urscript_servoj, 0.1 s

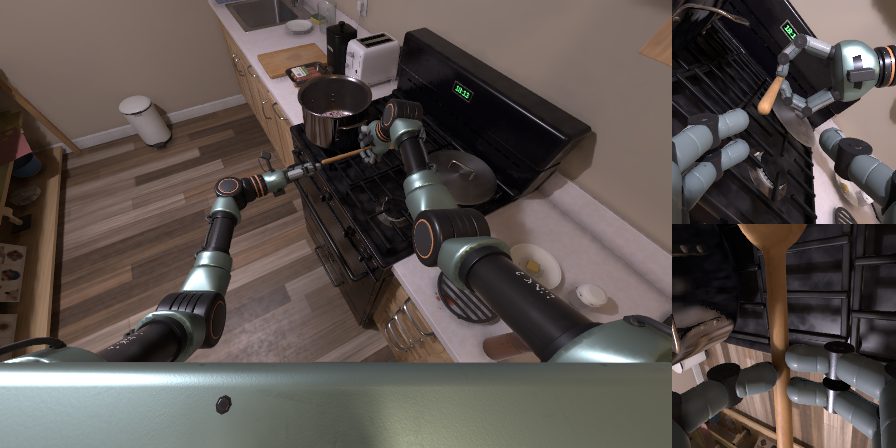R joints 51 -9 46 9 -68 158, 763 -88 1086, 46 28 -84, -76 -36 -54, 5, tips 0 -13 130, 12 9 130, -12 9 131. L joints 23 4 66 87 -61 48, 661 67 1110, 50 -86 -10, -56 -41 71, 48, tips 0 33 145, 12 -32 146, -12 -32 147. Torso joints 901. Base. Head 0 57. Camera 126 0 1649, 54 0 -84, 0 -100 0
servoj([0.8902, -0.1519, 0.8042, 0.1509, -1.1784, 2.7554]) # right
rq_move(245) # right
set_thumb([0.000, -0.013, 0.130]) # right
set_index([0.012, 0.009, 0.130]) # right
set_middle([-0.012, 0.009, 0.131]) # right
servoj([0.4087, 0.0642, 1.1518, 1.5222, -1.0687, 0.8404]) # left
rq_move(158) # left
set_thumb([0.000, 0.033, 0.145]) # left
set_index([0.012, -0.032, 0.146]) # left
set_middle([-0.012, -0.032, 0.147]) # left
set_torso([0.901])
set_base([0.000, 0.000, 0.0000])
set_head([0.0001, 0.9984])

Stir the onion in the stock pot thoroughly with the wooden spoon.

servoj([0.8836, -0.1502, 0.8186, 0.1518, -1.1868, 2.7539]) # right
rq_move(255) # right
set_thumb([0.000, -0.007, 0.126]) # right
set_index([0.012, 0.005, 0.128]) # right
set_middle([-0.012, 0.004, 0.128]) # right
servoj([0.4090, 0.0632, 1.1527, 1.5206, -1.0683, 0.8417]) # left
rq_move(159) # left
set_base([0.000, 0.000, 0.0001])
